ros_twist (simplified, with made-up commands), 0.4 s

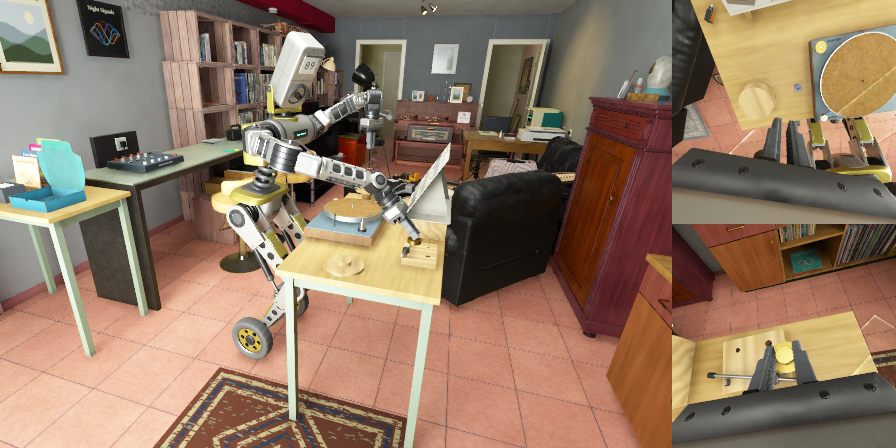R 649 -226 122, 67 9 -74, 14 -99 0, 23. L 320 269 299, 0 0 -100, -31 -95 0, 9. Base. Camera 837 -1321 581, -36 85 -37, 92 40 2

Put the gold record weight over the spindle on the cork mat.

right_twist: {linear: {x: -0.153, y: 0.149, z: 0.047}, angular: {x: 0.00, y: 0.02, z: 0.54}}
right_gripper: {position: 0.011}
left_twist: {linear: {x: 0.001, y: 0.000, z: 0.000}, angular: {x: 0.01, y: -0.01, z: 0.00}}
left_gripper: {position: 0.009}
cmd_vel: {linear: {x: 0.000, y: 0.000}, angular: {z: 0.000}}
